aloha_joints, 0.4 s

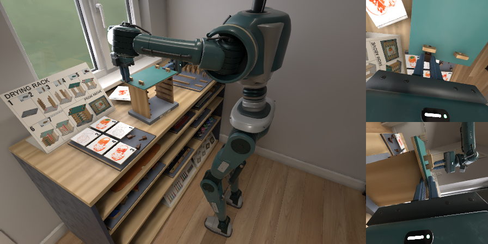R joints 62 46 -92 90 8 39 146, 483 -38 213, 14 99 0, 0 0 100, 8. L joints 102 32 -108 76 -77 81 -57, 555 192 238, 0 -1 -100, -99 14 -1, 15. Torso joints 479. Base. Camera -155 846 654, 41 -69 -60, -87 -50 -2
[1.779, 0.561, -1.877, 1.327, -1.344, 1.415, -0.992, 0.13, 1.089, 0.800, -1.597, 1.569, 0.131, 0.682, 2.547, 0.08, 0.479, 0.000, 0.000, 0.000]

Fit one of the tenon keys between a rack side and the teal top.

[1.778, 0.547, -1.874, 1.334, -1.343, 1.414, -0.972, 0.00, 1.093, 0.801, -1.600, 1.571, 0.129, 0.679, 2.551, 0.00, 0.479, 0.000, 0.000, 0.000]
